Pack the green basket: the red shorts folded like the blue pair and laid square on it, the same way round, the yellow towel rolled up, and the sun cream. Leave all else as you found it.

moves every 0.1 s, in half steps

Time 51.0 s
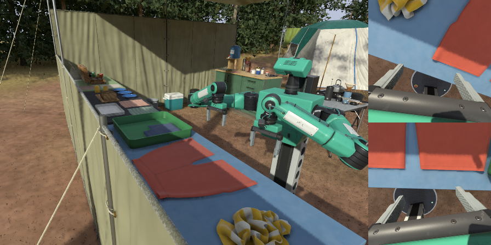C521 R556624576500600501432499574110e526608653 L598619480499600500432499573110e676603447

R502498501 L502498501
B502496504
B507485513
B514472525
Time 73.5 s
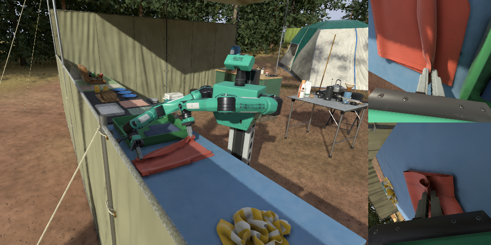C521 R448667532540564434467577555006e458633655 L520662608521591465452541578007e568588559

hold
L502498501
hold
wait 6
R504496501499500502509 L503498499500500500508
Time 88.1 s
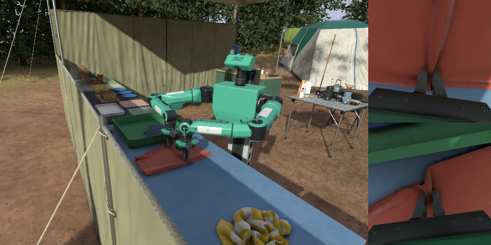C521 R486672583501600499585500552013e451615670 L511671542500600500585500552012e602612523

R502468501 L502470501498502499500
R502444501 L502448501
R502428501502500501500 L503430502
R502424501 L504424501
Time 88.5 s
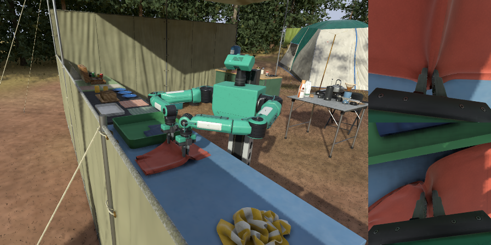C521 R485662583500600500586500552012e451612669 L511662542500600500586500552011e602607523

R502424501 L503426499501500498500e494458501
R502426501 L500426500
R502424501 L500426500
R502424501 L502426501
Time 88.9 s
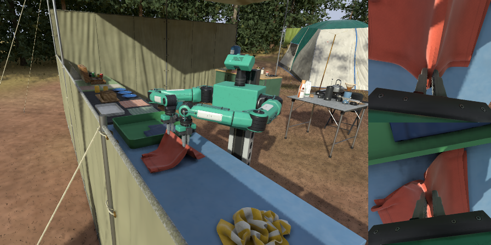C521 R485645583500600501586500552012e451605668 L510646542501600500586499552011e601598523

R501426498 L502424501
R501426498e502466487 L501424498e496482507
R500426500e501452491 L501424498e493458510
R500424500e504434498 L501426498
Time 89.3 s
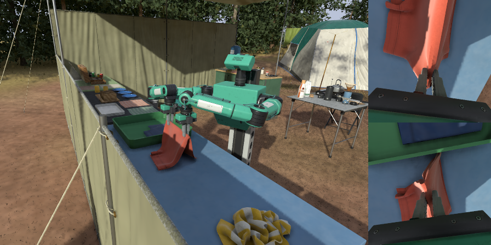C521 R485630583500600501586500552012e451597666 L510630541501600500586499552011e600590524

R500424500e507432497 L500424500
R498424499e508442496 L500426500
R497426498e509438497 L498426496e492450519
R498426496e514430500 L498424496e493438522
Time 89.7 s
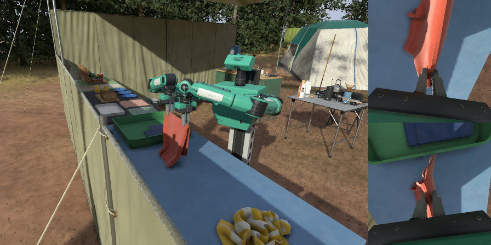C521 R484613582500600501586499552012e453583666 L509614541501600500586499552011e599580527

R498426496e515438496 L497424498e491444525
R495424497e517442497 L495424497e490442529
R492426494e520436499 L493426496e488444535
R492426494e524438497 L493426493499500502500e482456534
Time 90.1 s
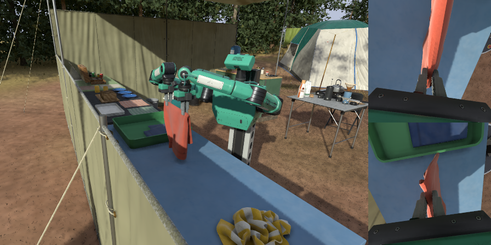C521 R482598581501600501586499552012e456568666 L507598540501600500586499552011e597566533

R492428494e523444494 L492428494e479470534
R493442496e521450497 L496442495e480476530
R498460496501500503500e518460498 L498462499
R501478498e511478498 L501478498
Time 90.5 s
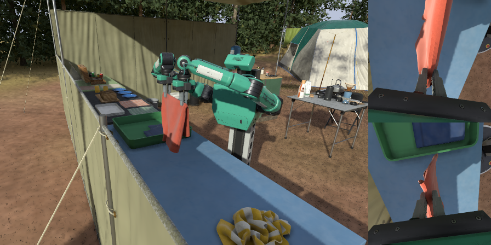C521 R480585580500600501586500552012e461557666 L505586539501600500586500552011e594560539

L503492499
R502498501
hold
hold
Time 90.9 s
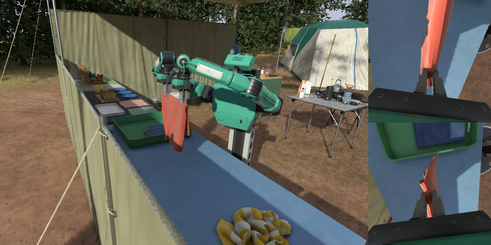C521 R480585580500600501586500552012e462556666 L505585538501600499586500552011e594560540

hold
hold
hold
hold
